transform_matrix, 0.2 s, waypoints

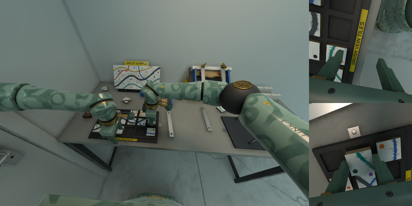R 475 47 50, -1 1 -100, -100 0 1, 45. L 360 202 72, -1 0 -100, -100 1 1, 64. Base. Head 5 46. Camera 139 7 536, 69 6 -72, 8 -100 0
right matrix: -0.005 -1.000 -0.009 0.475 -1.000 0.005 0.008 0.047 -0.008 0.009 -1.000 0.050; gripper: 0.045
left matrix: -0.005 -1.000 -0.007 0.360 -1.000 0.005 0.003 0.202 -0.003 0.007 -1.000 0.072; gripper: 0.064
base: 0.000 0.000 0.000
head: 0.080 0.803

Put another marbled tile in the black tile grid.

right matrix: -0.005 -1.000 -0.009 0.475 -1.000 0.005 0.008 0.047 -0.007 0.009 -1.000 0.039; gripper: 0.035
left matrix: -0.006 -1.000 -0.007 0.360 -1.000 0.006 0.003 0.202 -0.003 0.007 -1.000 0.072
head: 0.081 0.803
